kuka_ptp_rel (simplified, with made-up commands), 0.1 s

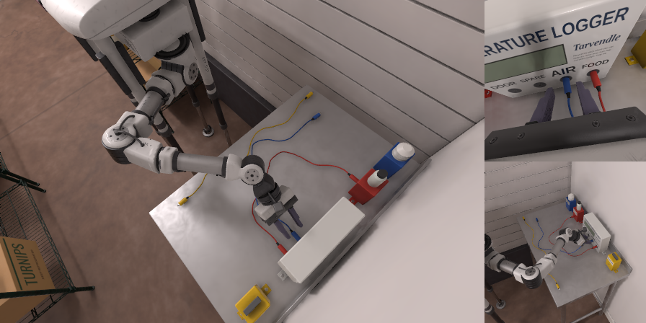R joints 65 101 -94 106 -122 52 61, 885 -117 64, 75 -6 -66, -6 -100 2, 40. Torso joints 581. Base. Camera 920 -255 803, -37 23 -90, 69 72 -10

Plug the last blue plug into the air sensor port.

PTP_REL {A1 1.19, A2 0.58, A3 1.14, A4 2.15, A5 1.59, A6 -0.80, A7 -1.92}
